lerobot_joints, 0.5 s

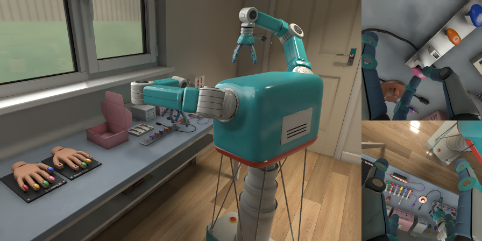R joints 126 68 -68 109 133 -106 -12, 329 -186 372, 0 0 -100, 0 100 0, 126, tips 0 -73 123, 72 0 123, 0 72 123, -72 0 123. L joints 85 43 -74 98 79 -86 1, 500 136 48, 13 5 -99, -33 94 0, 8, tips 0 10 123, 84 0 116, 0 -11 123, -82 0 118. Torso joints 303. Base. Camera -557 834 560, 76 -53 -37, -57 -82 0
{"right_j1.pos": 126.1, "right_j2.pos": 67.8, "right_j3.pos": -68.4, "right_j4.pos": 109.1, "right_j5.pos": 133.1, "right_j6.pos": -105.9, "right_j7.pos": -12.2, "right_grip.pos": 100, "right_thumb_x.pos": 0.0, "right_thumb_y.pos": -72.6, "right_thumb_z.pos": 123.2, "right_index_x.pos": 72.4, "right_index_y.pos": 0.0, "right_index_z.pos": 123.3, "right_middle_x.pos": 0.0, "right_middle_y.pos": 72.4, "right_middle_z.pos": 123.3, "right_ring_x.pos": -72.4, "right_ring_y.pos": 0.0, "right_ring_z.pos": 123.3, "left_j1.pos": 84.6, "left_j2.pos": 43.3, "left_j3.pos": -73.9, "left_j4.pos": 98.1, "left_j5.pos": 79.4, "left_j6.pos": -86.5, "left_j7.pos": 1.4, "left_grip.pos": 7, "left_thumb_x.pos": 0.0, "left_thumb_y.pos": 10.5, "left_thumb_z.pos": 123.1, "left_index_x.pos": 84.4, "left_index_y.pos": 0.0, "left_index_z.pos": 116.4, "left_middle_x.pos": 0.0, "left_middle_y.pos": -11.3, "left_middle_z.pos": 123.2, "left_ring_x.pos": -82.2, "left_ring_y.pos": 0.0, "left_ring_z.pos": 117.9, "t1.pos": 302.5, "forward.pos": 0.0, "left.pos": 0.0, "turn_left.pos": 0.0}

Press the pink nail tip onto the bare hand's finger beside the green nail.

{"right_j1.pos": 126.1, "right_j2.pos": 67.8, "right_j3.pos": -68.4, "right_j4.pos": 109.1, "right_j5.pos": 133.1, "right_j6.pos": -105.9, "right_j7.pos": -12.2, "right_grip.pos": 100, "right_thumb_x.pos": 0.0, "right_thumb_y.pos": -72.5, "right_thumb_z.pos": 123.2, "right_index_x.pos": 72.3, "right_index_y.pos": 0.0, "right_index_z.pos": 123.3, "right_middle_x.pos": 0.0, "right_middle_y.pos": 72.3, "right_middle_z.pos": 123.3, "right_ring_x.pos": -72.3, "right_ring_y.pos": 0.0, "right_ring_z.pos": 123.3, "left_j1.pos": 86.6, "left_j2.pos": 53.0, "left_j3.pos": -69.4, "left_j4.pos": 107.5, "left_j5.pos": 85.2, "left_j6.pos": -90.8, "left_j7.pos": 1.6, "left_grip.pos": 0, "left_thumb_x.pos": 0.0, "left_thumb_y.pos": 5.4, "left_thumb_z.pos": 120.3, "left_index_x.pos": 84.8, "left_index_y.pos": 0.0, "left_index_z.pos": 116.2, "left_middle_x.pos": 0.0, "left_middle_y.pos": -4.2, "left_middle_z.pos": 119.3, "left_ring_x.pos": -82.3, "left_ring_y.pos": 0.0, "left_ring_z.pos": 117.7, "t1.pos": 302.5, "forward.pos": 0.0, "left.pos": 0.0, "turn_left.pos": 0.0}
